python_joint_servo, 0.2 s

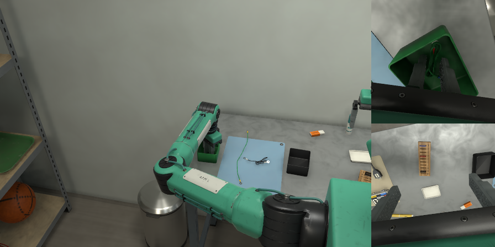R joints 112 18 -92 93 -69 93 -105, 547 2 311, 0 0 -100, 0 100 0, 110. L joints 60 59 -61 71 75 -88 -30, 637 557 20, 0 1 -100, 61 79 0, 22. Torso joints 589. Camera -522 286 1093, 76 24 -61, 26 -96 -6
right.servo_j([1.951, 0.306, -1.610, 1.615, -1.208, 1.630, -1.828])
right.gripper.move(0.110)
left.servo_j([1.055, 1.038, -1.067, 1.238, 1.307, -1.534, -0.520])
left.gripper.move(0.022)
torso.move(0.589)

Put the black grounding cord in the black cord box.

pass
